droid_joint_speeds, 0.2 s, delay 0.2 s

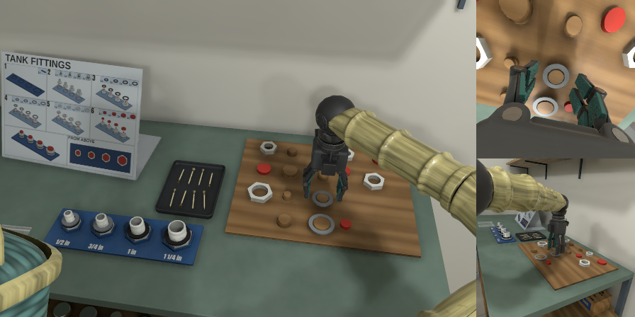R joints 118 54 60 99 -75 -82 39, 762 -356 54, 0 0 -100, -1 -100 0, 68. Torso joints 509. Base. Camera -39 -262 869, 73 11 -67, 14 -99 -1

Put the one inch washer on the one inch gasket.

[-0.01, 0.00, -0.01, 0.00, -0.01, 0.02, 0.00, 0.40, 0.000, 0.000, 0.000, 0.00]
